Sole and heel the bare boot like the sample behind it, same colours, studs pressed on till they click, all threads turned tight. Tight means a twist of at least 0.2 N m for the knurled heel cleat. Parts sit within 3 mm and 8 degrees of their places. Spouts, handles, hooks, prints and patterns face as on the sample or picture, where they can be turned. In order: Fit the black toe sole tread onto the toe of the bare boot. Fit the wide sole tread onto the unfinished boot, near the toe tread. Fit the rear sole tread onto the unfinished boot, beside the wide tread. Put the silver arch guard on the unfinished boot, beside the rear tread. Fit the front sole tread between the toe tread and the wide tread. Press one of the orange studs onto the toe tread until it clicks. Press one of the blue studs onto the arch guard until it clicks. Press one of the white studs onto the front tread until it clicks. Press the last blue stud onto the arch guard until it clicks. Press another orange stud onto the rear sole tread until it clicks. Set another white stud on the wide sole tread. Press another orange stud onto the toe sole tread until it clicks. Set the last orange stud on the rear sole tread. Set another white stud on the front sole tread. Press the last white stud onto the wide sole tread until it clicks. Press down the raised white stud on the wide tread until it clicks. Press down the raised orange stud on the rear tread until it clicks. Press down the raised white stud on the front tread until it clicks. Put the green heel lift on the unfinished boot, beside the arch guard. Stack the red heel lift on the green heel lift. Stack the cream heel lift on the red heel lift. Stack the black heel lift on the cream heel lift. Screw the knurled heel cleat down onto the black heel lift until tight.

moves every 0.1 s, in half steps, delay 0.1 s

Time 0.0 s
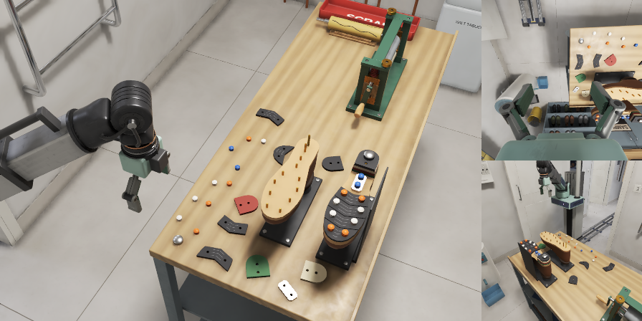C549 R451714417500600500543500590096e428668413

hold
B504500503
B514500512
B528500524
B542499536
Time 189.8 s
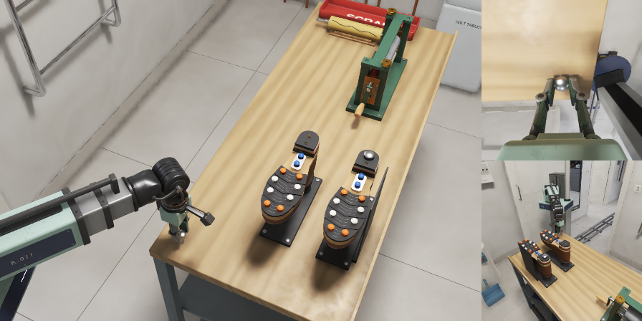C549 R457794446500600500457500410025e436736433

R613402562
R618406565
R619408566
R621412568
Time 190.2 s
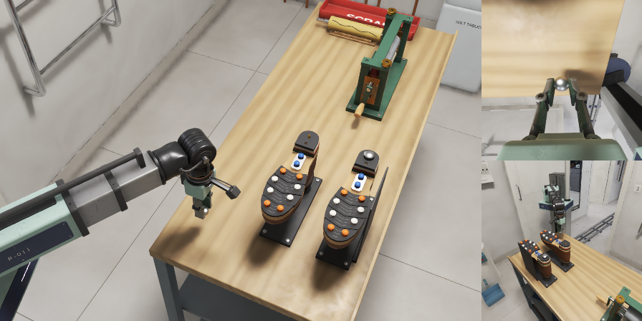C549 R476777456500600500457500410025e458720445

R624414568
R625416569
R628418569
R628420569
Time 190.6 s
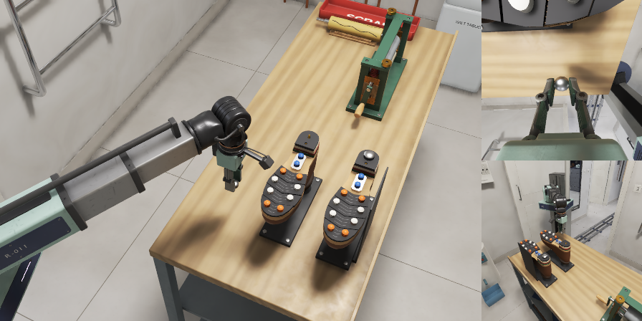C549 R496763467500600500457500410025e478708456

R628422569
R631426570
R631430570
R633442570
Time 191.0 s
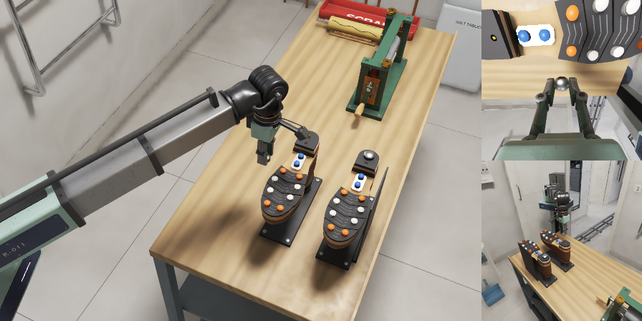C549 R514752477500600500457500410025e493700464

R629458565
R609482555
R581502540
R546512523
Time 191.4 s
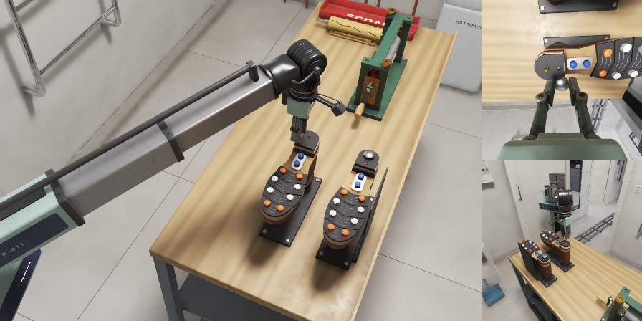C549 R537745488500600500457500410025e517692476

R522514512
hold
hold
hold
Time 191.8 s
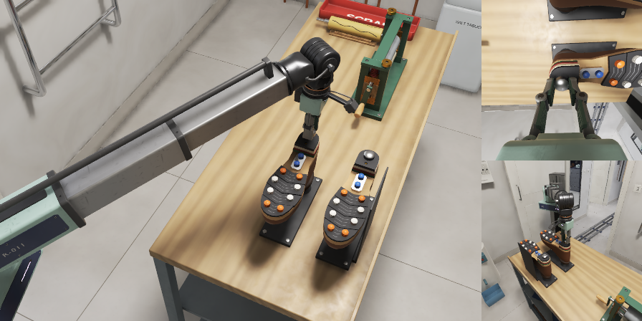C549 R541747490500600500457500410025e520694478

hold
R497500500
R497502500
R497504500
R499506501
R500508500
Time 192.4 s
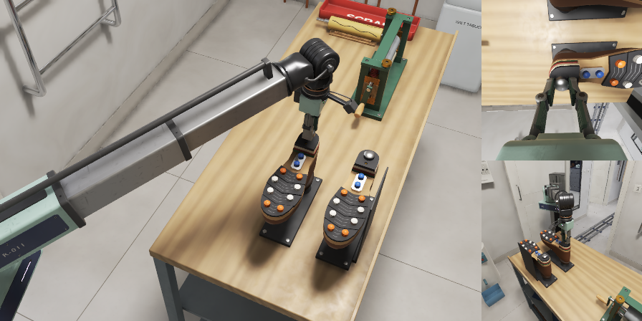C549 R541747490500600500457500410025e519694478

R500510500
R500510500
R500510500500508500500
R500506500500548500500
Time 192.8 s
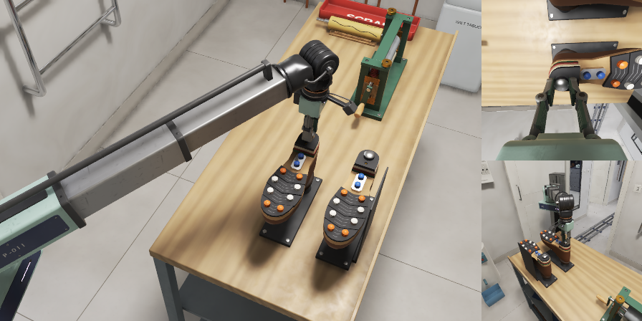C549 R540749490500600500457500410025e519696478

R500504500500594500500
R500504500500630500500
R500504500500646500500
R500504500500652500500
